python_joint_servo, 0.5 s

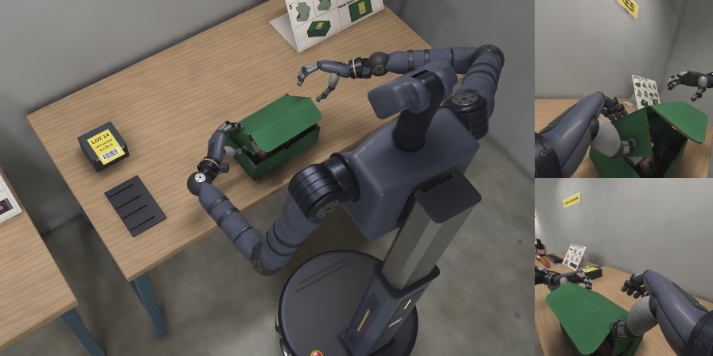R joints 59 56 -83 112 87 -9 18, 496 -54 1014, -3 71 -71, 82 42 39, 59, tips 15 10 124, 21 84 125, 4 84 125, -13 85 121, -27 87 109. L joints 0 18 10 90 101 -63 -33, 495 189 921, 8 -89 -44, -88 15 -45, 47, tips 14 -16 124, 21 -78 125, 4 -80 125, -12 -83 122, -28 -75 109. Torso joints 764. Base. Camera -468 717 2502, 43 -28 -86, -50 -87 4
right.servo_j([1.037, 0.984, -1.441, 1.958, 1.520, -0.165, 0.318])
right.gripper.move(0.059)
right.move_thumb(0.015, 0.010, 0.124)
right.move_index(0.021, 0.084, 0.125)
right.move_middle(0.004, 0.084, 0.125)
right.move_ring(-0.013, 0.085, 0.121)
right.move_little(-0.027, 0.087, 0.109)
left.servo_j([-0.001, 0.310, 0.169, 1.573, 1.762, -1.106, -0.583])
left.gripper.move(0.047)
left.move_thumb(0.014, -0.016, 0.124)
left.move_index(0.021, -0.078, 0.125)
left.move_middle(0.004, -0.080, 0.125)
left.move_ring(-0.012, -0.083, 0.122)
left.move_little(-0.028, -0.075, 0.109)
torso.move(0.764)
base.move(0.000, 0.000, 0.000)

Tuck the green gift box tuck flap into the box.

right.servo_j([0.837, 0.748, -1.188, 2.099, 0.641, -0.629, 0.993])
right.gripper.move(0.060)
right.move_little(-0.027, 0.086, 0.109)
left.servo_j([-0.002, 0.308, 0.168, 1.571, 1.761, -1.104, -0.583])
left.gripper.move(0.046)
left.move_thumb(0.015, -0.017, 0.124)
left.move_middle(0.004, -0.078, 0.125)
left.move_ring(-0.013, -0.083, 0.122)
